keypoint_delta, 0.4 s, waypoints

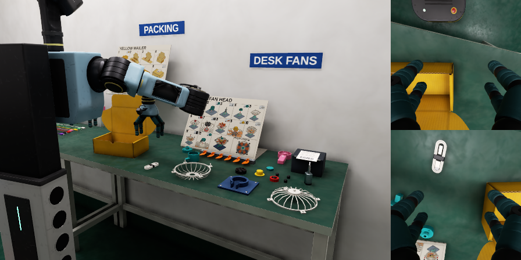R -206 320 1235, 0 100 0, -94 0 34, 89, tips 19 -52 131, 19 52 131, -19 53 132, -19 -53 131. L -527 290 1301, 0 100 0, -95 0 33, 90, tips 19 53 131, 19 -54 131, -19 -54 131, -19 53 131. Base. Camera 455, 0 24 97, 100 0 0

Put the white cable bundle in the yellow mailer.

R503502483464501505536501493t500521499i500482500m500482499r500518499 L500500500531500489469500511t500481500i500518500m500518500r500482500 B500500500
